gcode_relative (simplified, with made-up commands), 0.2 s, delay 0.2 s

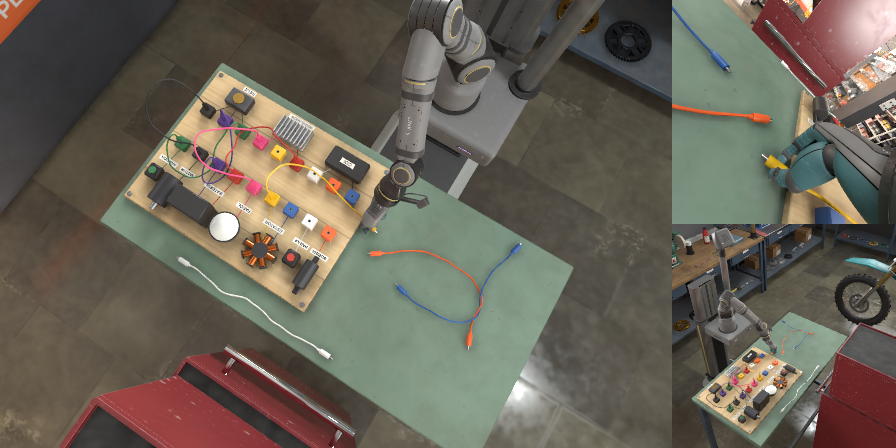R 497 6 0, 0 -1 -100, 98 -22 0, 0, tips 13 31 104, 13 51 105, 6 37 54. Base. Camera 787 75 1159, -20 -12 -97, -53 85 0

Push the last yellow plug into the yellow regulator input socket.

G91 G1 X-0.2 Y0.4 Z9.7
